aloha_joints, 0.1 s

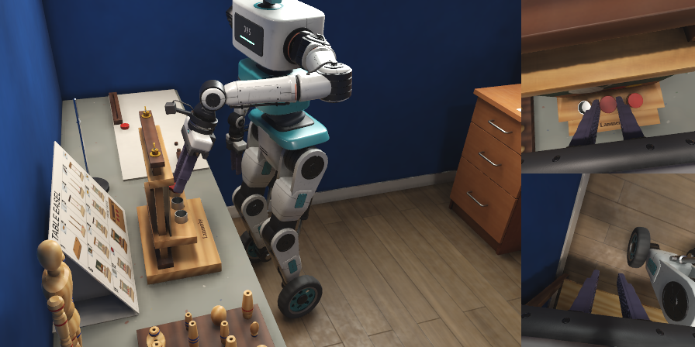R joints -40 26 -16 76 -163 31 14, 20 -341 467, 0 0 -100, 0 100 0, 36. L joints 108 68 -110 92 -88 64 -169, 558 407 995, 37 -8 -93, -22 -98 0, 32. Torso joints 395. Base. Camera 906 1456 1728, -42 -73 -54, -88 48 3
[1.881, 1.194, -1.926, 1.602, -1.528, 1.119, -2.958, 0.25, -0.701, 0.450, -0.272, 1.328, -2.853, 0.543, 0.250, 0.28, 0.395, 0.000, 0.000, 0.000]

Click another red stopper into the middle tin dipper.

[1.872, 1.194, -1.928, 1.602, -1.531, 1.110, -2.958, 0.00, -0.701, 0.449, -0.271, 1.328, -2.853, 0.544, 0.250, 0.28, 0.395, 0.000, 0.000, 0.000]
